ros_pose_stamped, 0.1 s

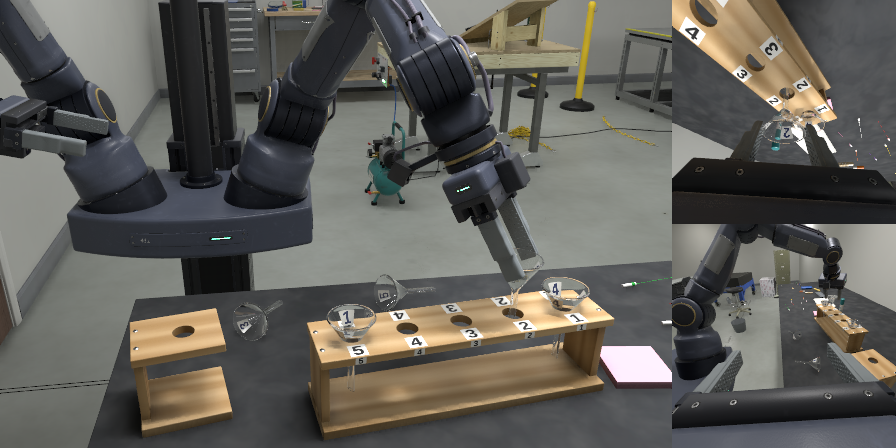R 380 -79 266, -3 97 -23, 100 4 2, 110. L 614 456 173, 28 42 -86, -84 55 0, 53. Camera 1222 210 485, -92 6 -40, 6 100 -1
right_pose: {position: {x: 0.3800, y: -0.0791, z: 0.2656}, orientation: {x: -0.539, y: -0.570, z: -0.437, w: 0.440}}
right_gripper: {position: 0.1100}
left_pose: {position: {x: 0.6142, y: 0.4556, z: 0.1733}, orientation: {x: -0.458, y: 0.850, z: 0.123, w: 0.230}}
left_gripper: {position: 0.0534}

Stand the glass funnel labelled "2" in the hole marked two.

right_pose: {position: {x: 0.3799, y: -0.0791, z: 0.2656}, orientation: {x: -0.539, y: -0.570, z: -0.437, w: 0.440}}
left_pose: {position: {x: 0.6137, y: 0.4560, z: 0.1468}, orientation: {x: -0.458, y: 0.850, z: 0.123, w: 0.231}}
left_gripper: {position: 0.0476}
